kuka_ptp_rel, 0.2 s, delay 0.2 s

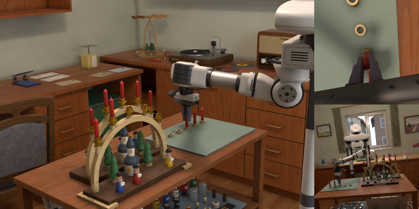R joints -14 96 102 84 82 79 32, 757 -265 62, 0 0 -100, 98 -18 0, 13. Torso joints 634. Base. Camera -143 1484 706, 50 -82 -28, -86 -51 -3

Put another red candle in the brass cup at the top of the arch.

PTP_REL {A1 -1.61, A2 1.90, A3 -1.54, A4 1.68, A5 -1.47, A6 1.45, A7 0.00}
GRIP(0.0)
